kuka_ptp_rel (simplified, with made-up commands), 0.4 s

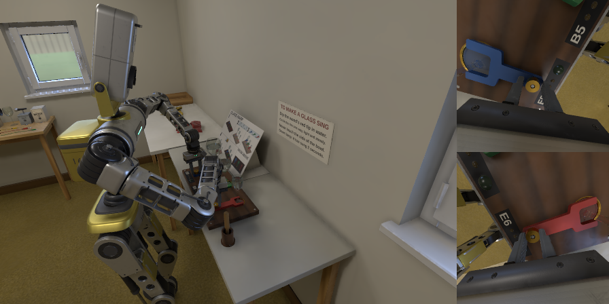R joints 53 11 -82 95 54 -92 164, 353 21 51, 0 0 -100, 99 11 0, 26. L joints 64 80 -103 126 -119 63 -15, 278 320 51, 0 0 -100, -93 -37 0, 37. Torso joints 462. Base. Camera 324 -833 746, 10 88 -46, 99 -14 -5

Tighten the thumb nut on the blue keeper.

R: PTP_REL {A1 0.00, A2 -0.02, A3 -0.06, A4 0.00, A5 -0.13, A6 0.03, A7 0.00}
R: GRIP(36.9)
L: PTP_REL {A1 0.06, A2 -0.05, A3 -0.05, A4 -0.07, A5 0.05, A6 0.00, A7 -0.02}
